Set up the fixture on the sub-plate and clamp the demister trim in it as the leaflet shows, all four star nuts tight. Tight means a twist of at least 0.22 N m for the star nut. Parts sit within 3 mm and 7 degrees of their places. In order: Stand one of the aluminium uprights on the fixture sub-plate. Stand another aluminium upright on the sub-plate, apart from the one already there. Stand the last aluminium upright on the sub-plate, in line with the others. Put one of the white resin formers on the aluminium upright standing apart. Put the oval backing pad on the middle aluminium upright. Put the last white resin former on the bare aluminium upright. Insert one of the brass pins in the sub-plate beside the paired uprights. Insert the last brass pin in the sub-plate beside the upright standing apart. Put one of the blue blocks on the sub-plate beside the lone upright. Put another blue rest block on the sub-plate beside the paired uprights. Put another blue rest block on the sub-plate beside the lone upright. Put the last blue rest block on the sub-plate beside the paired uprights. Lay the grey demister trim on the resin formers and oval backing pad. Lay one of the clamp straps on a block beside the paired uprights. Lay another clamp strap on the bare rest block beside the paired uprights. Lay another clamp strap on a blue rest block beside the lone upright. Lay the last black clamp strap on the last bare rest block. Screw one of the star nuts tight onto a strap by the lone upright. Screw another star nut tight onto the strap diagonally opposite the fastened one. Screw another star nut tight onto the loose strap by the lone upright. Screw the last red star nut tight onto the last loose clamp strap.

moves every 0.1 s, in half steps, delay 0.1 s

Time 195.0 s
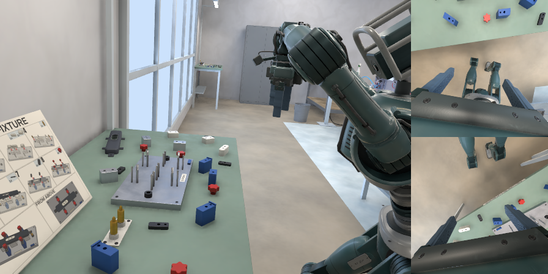C516 R567546541500600499459499409110e627504585 L557544480500600499541501591110e552502407

hold
B501499501
B504496503
B509492505
B514488508
B518484511
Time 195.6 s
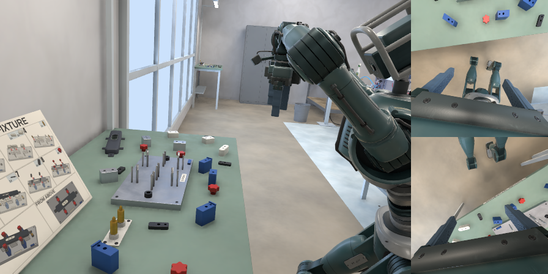C516 R565546543500600500460500408110e625504587 L556544482499600499540501591110e552502409

B521481513
B525477515
B528474517
B531472519
B534470521
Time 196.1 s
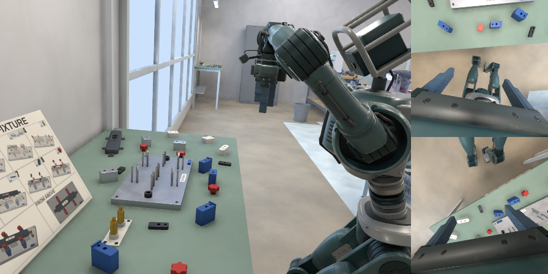C516 R554546555500600499466500406110e612504602 L548544494500600499535501594110e548502419

B537468523
B539466524
B540464524
B541464525
B542463526
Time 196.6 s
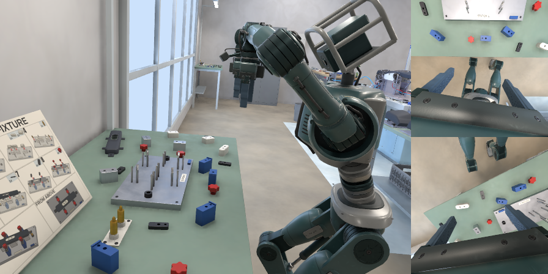C516 R534546572500600500474500403110e589504623 L534544511500600499526501596110e542502436

B541464525
B540465524
B540465524
B539466524
B537467523
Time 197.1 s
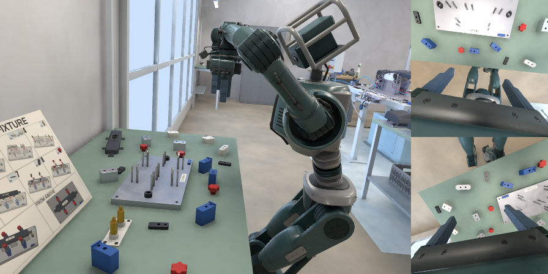C516 R512546588500600499484500401110e562504644 L518544527500600499517501599110e532502453

B534470521
B531472519
B528474517
B525477515
B522481513
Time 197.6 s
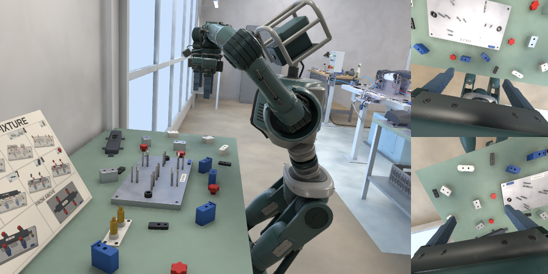C516 R493546599500600499491499400110e538504659 L504544539500600499510501600110e524502467

B518485511
B513488509
B509491506
B505496503
hold
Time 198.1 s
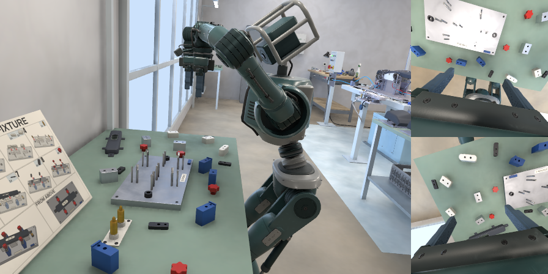C516 R485546603500600499495499400110e526504666 L497544543500600499506501600110e519502473

hold
hold
hold
hold
hold
hold
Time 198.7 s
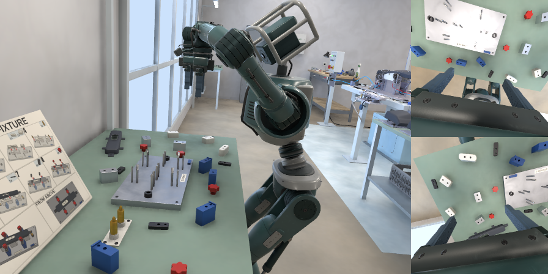C516 R485546603500600499495500400110e525504666 L497544543500600499506501600110e519502473

hold
L489498495500498500500
L472498487500494500460
L444510476500488500460
L420526466500482500500
L401552457500478500510e480532491
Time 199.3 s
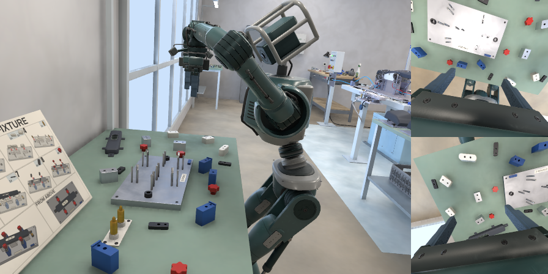C516 R485546603500600499495499400110e525504666 L491545540500600499501501600100e518504472

L392576453500478500463e475538492
L388596452500476502500e470546495
L386610452500476502500e465554500
L388612454500476502500e461556509
L386614454500476502500e458556521
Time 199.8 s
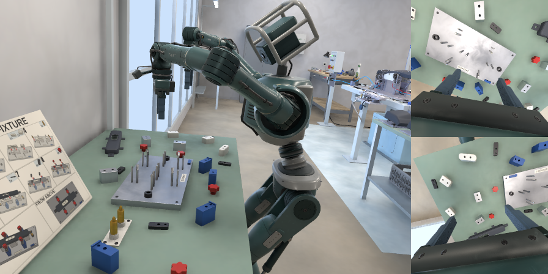C516 R485546603500600499495500400110e525504666 L462567527501600499479501598077e510516471

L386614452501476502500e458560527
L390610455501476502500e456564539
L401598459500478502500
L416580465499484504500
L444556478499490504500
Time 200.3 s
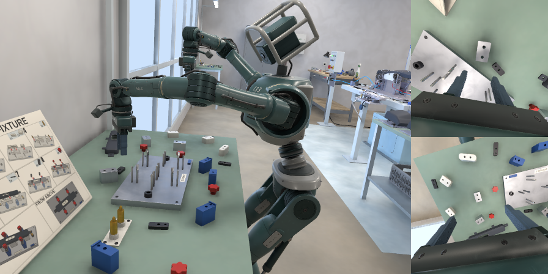C516 R485546603500600500495500400110e525504666 L432597514502600500458501591054e497533480

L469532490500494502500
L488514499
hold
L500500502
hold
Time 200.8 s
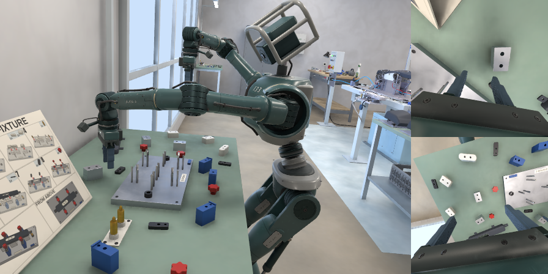C516 R485546603500600500495500400110e525504666 L424606511501600499453501588054e494540486

hold
hold
L510500500500510498500
L523500499503522497500
L540498497504540493500
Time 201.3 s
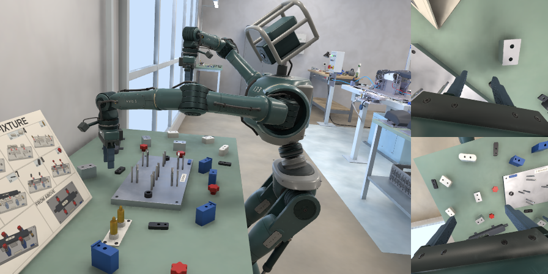C516 R485546603500600499495499400110e525504666 L425606511501600499456501590054e494540485

L552498498503558488500e516488469
L554498499502572484500e509492482
L548498499500578484500e504494493
L534500502496580483500
L522498501494580482500
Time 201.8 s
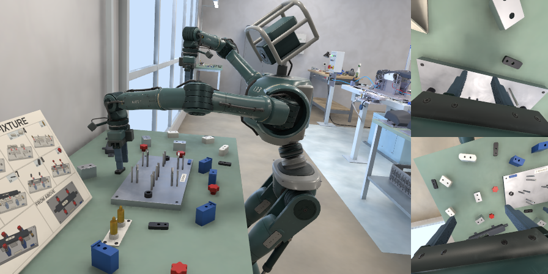C516 R485546603500600499495499400110e525504666 L438605511512599498511501599054e497538479

L507498504492580484500
L497498503489580485500
L485498503487580486500e484500548
L472498504486580490500e486496550
L460496505485580492500e487498552
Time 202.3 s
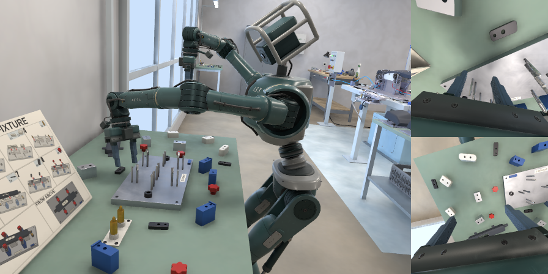C516 R485546603500600500495500400110e525504666 L439605511519595477577500563054e493539488

L452496505483582494500e490498551
L441498506482582498500
L432498508481580502500
L426498509483578504500
L419498511482580506500
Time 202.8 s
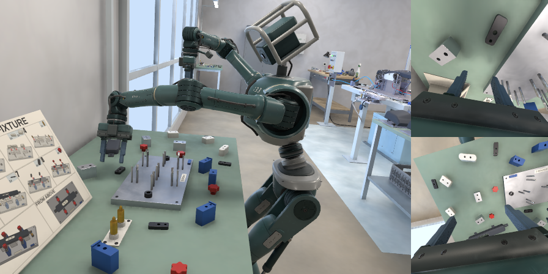C516 R485546603500600500495500400110e525504666 L424604513497589455600500492054e490539501

L419498511484574506500
L425498511488566507500e498504508
L443498507492550508500e501498496
L464498506496532507500e499498494
L483500502499514504500
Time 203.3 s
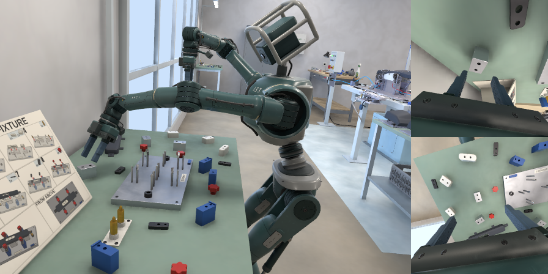C516 R485546603500600499495500400110e525504666 L405603515463582456575498434054e490541505

hold
L500500500500500500500
L500500500
hold
R498500500500502500500 L500504500
R489498503500508500500 L500520498
R475500508500518500460 L499534494500498500500
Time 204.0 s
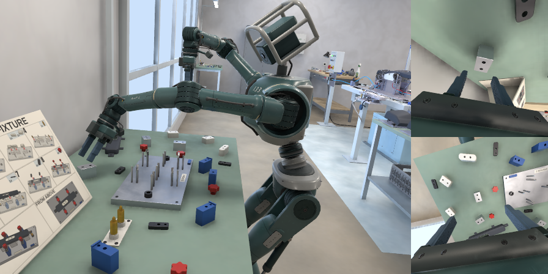C516 R485546603500600499494499400110e525504666 L402603515459581458571499429054e490541505

R452518513500534500460 L499542494
R432542518500548500460 L499540498
R418574523500558500460e471522485 L500534502
R411600526500564500467 L500522502500500500460
R409612525502566500500 L500512500500500500460
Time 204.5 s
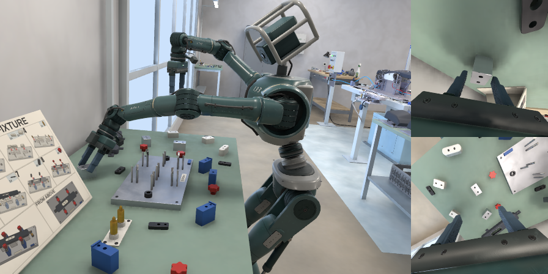C516 R470555607501600499459500409078e520507663 L402613514460581458571499430054e489548506

R409616525501564502500 L500500498500500500460
R409620525500564502500 L502476499500500500460
R416616523500560502500e453558464 L504450499500498500490
R432612518500548502500e460556463 L523420497500492500490
R452602513500534502500 L551402494500484500490e513420462
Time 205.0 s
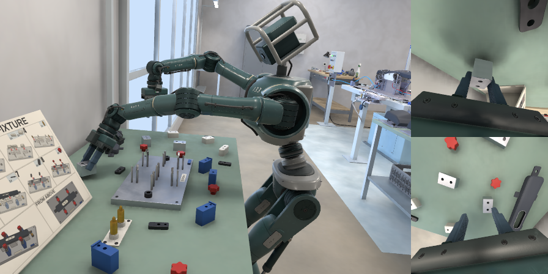C516 R445587613501600500414501450054e507522655 L403610514460581458571499430036e489545504

R475576508501518502500 L582404491500472500500e523412454
R491546502501506502500 L610422488500464498500e526424451
R498522500500502502500 L625454485500460498500e529442447
L629484486500456498500e525462457
L629500486499456498500e522474462
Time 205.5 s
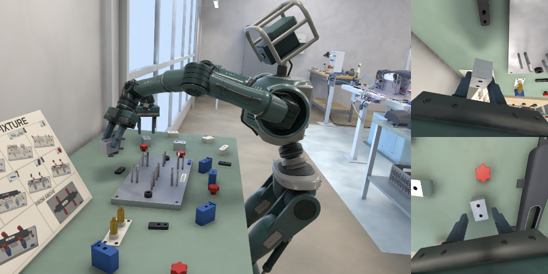C516 R438605615501600500406501465054e502532651 L426588512471581449587500451036e496525491

L627500488499458498500e521480464
L622504491500460498500e518486467
L611510492500462498500e515492473
L576520494499474498500
L544530496499484498500
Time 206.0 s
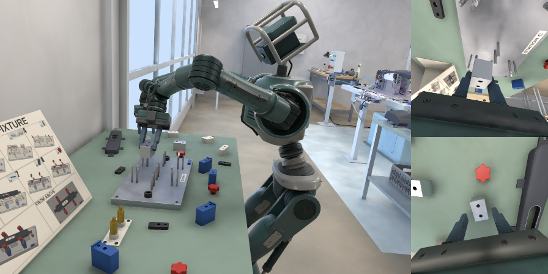C516 R438605615501600499406500465054e502532651 L459589510492581442599500486036e502520481

L523524497
L513512499500496500500
hold
L502502500
hold
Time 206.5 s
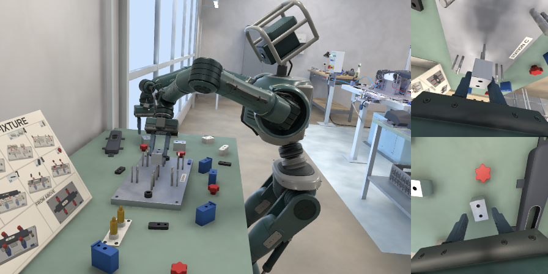C516 R438605615501600499406500465054e502532651 L466594509497581441600500494036e501522480

hold
L498502501
L498506501
L500510502
L500514500
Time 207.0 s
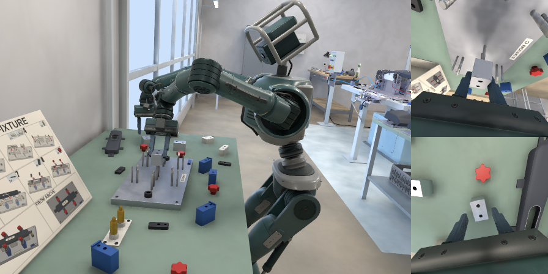C516 R438605615501600499406500465054e502532651 L466595509497581441600499494036e501522481

L500528500
L500542500
L500552500
L500550500e489520510
L500534500
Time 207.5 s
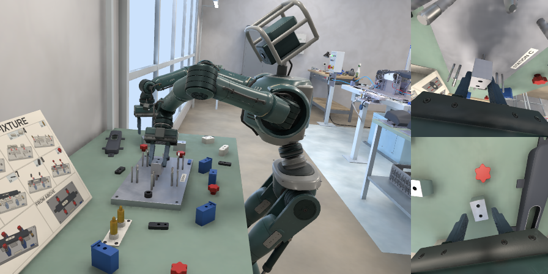C516 R438605615501600499406500465054e502532651 L466604509497581441600499494036e498527482

L500518500
hold
L502502500
hold
hold
R500532500 L500504500500500500512
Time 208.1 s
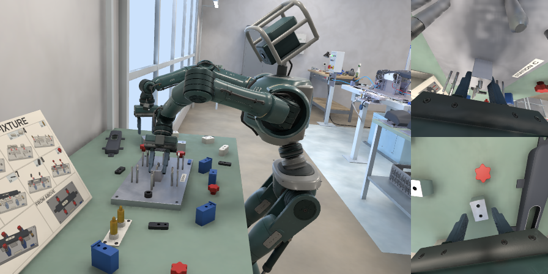C516 R438605615500600499406500465054e502532651 L466609509496581441600500494036e497529483

R500560500 L500500500
R500554502 L500486500
R500528502500500500460 L500466500
R502510500500500500460 L502440500
R500500500500500500460 L502422499500502498506
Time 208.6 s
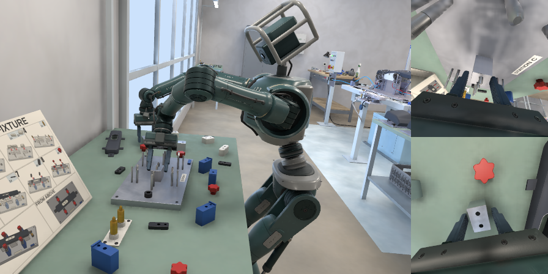C516 R438616615501600499406501465049e501537651 L466606509496581441600500494048e498528482

R500490500500500500460 L514422491507508498500e536454463
R500478500 L533432481517518498500
R501454494500502502500 L559458467528532494500
R503436486 L581482456538546489500
R512430466500506500500 L592498452541552485500
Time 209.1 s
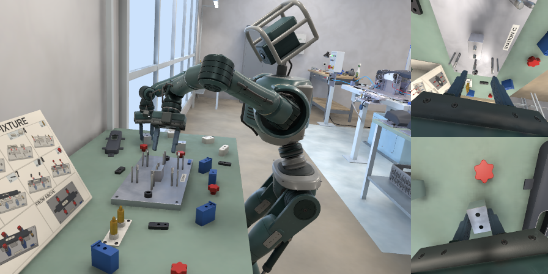C516 R438611615501600499406500465036e501535651 L473588505491588453598499479054e511519467

R522432446500510500500 L596502453540552481500
R532440419500512500500 L596502453536552478500
R542450397500516500500e499456452 L593502457532550477500
R543468389500518500500 L570504468524538479500
R543486389500518500500 L543502477514522485500
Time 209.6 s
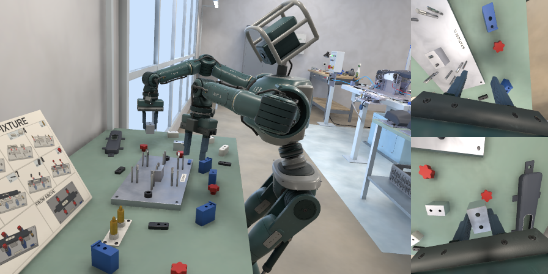C516 R446594597500600499403500475036e503524645 L499588493494600493576500435054e547540437

R543498389500518500500 L521500489504510491500
R543498389500518500500
R543498389500518500500e499490421
R541498391498518500500e503492418 L500502500500500500500
R540500394498516500500
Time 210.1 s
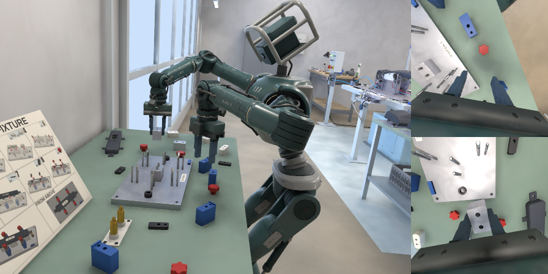C516 R459592566501600500400501493036e501520626 L505588490501600499569499427054e554545435

R538504402500516500500 L500500500
R527510430500512500500
R515512463
R506508483498502501500
R502504492
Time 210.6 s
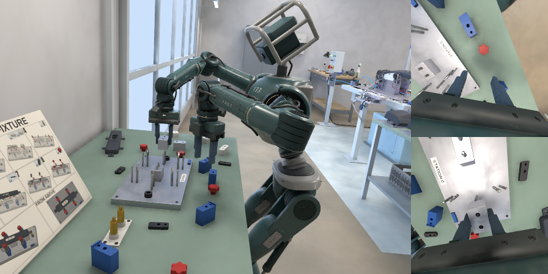C516 R468595545501600500400501504036e503521609 L505588490500600499569499427054e554546435

R501502496
hold
hold
R502502499
R505506497500502500500
